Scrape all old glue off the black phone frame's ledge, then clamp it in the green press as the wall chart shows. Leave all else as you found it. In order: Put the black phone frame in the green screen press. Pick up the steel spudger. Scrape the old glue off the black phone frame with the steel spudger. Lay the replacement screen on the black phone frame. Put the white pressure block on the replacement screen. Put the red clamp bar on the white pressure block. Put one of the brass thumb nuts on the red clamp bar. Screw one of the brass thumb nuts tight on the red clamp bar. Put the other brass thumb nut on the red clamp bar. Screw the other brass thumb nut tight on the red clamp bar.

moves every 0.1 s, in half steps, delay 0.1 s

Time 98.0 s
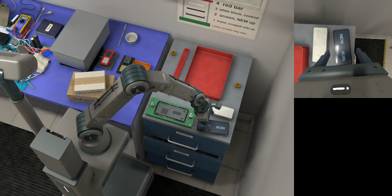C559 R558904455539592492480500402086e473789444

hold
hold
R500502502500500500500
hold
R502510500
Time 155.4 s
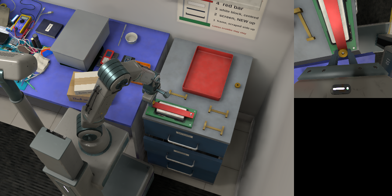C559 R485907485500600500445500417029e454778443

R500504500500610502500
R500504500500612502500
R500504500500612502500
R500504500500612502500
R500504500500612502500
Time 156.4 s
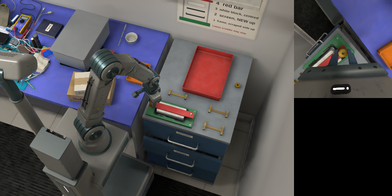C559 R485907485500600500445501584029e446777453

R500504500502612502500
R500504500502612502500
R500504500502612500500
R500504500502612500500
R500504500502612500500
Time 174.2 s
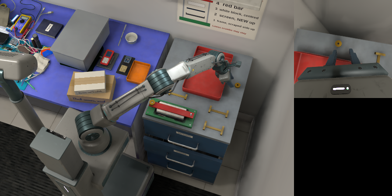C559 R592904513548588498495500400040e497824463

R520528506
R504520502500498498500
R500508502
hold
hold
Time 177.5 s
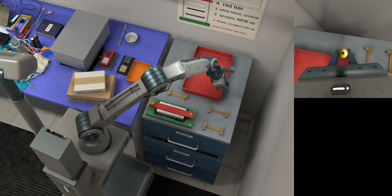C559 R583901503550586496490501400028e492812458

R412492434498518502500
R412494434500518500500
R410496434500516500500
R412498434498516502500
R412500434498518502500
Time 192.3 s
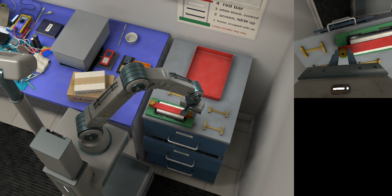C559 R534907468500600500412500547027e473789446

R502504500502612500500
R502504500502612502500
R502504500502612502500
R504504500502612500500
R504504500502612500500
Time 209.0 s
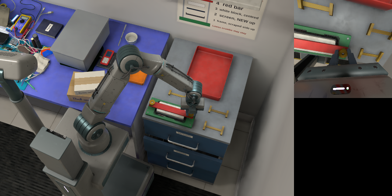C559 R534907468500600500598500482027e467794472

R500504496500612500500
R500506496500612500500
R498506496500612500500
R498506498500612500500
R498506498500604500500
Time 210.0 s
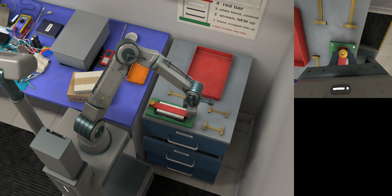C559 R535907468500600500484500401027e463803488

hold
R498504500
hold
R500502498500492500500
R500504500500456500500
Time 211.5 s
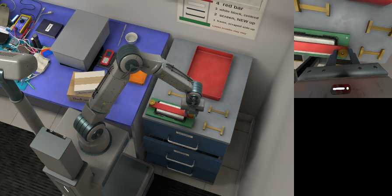C559 R534908468500600500600500496038e467794471

R500500500500402500500
R500502500500440500500
R500502500500478500500
hold
R500502500500500500462
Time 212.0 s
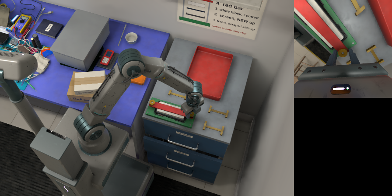C559 R534908468500600500581500559038e469792465

hold
hold
hold
R500502500500508500500
R500502500500536500500
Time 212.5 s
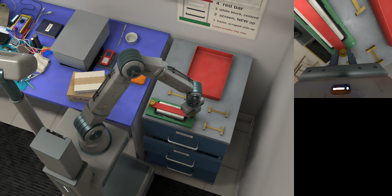C559 R534907468500600500581500559027e469792465

R500502500500568500500
R500502502500582500500e494504520
R500502502500584500500
R502502502500586500500
R502502502500586500500
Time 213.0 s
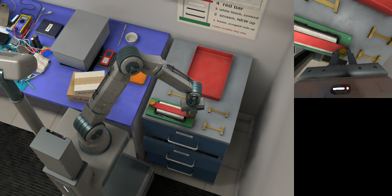C559 R534907467500600500600500506027e468793469

R502502502500588500500
R502504502500584498500
R502502500500556498500
hold
hold
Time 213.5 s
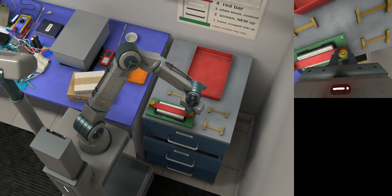C559 R534907468500600500582500442028e466796476

hold
R500502500500506500512
hold
R500504500
hold
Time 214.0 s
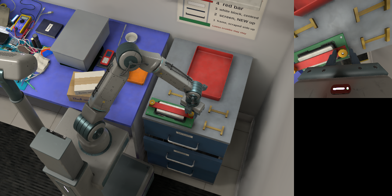C559 R534907468500600500580500440040e466796476

R500502500
hold
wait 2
R500494500
R500482500
R498462500
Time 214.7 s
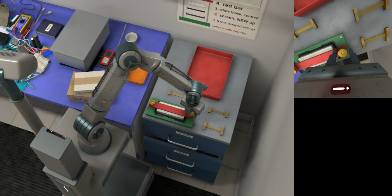C559 R534906468500600500580500440040e466796476

R496446498
R488430496
R480422494
R474418492
R472422490
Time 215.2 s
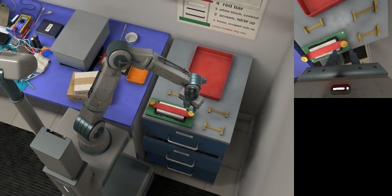C559 R531889467500600500580500440040e457788473

R478442494
R486466496
R496486498
hold
R500502500
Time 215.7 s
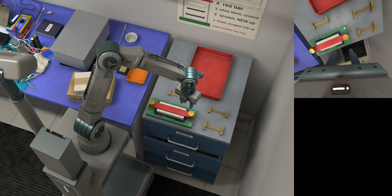C559 R527877465500600500580500440040e448782467

hold
hold
hold
hold
hold
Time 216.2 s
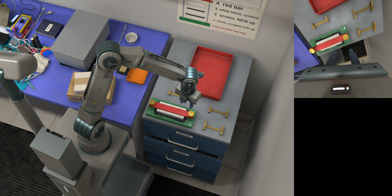C559 R527878466500600500580500440040e448782467

hold
hold
hold
hold
hold
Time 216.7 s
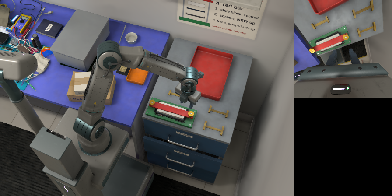C559 R527878466500600500580500440040e448782467

done
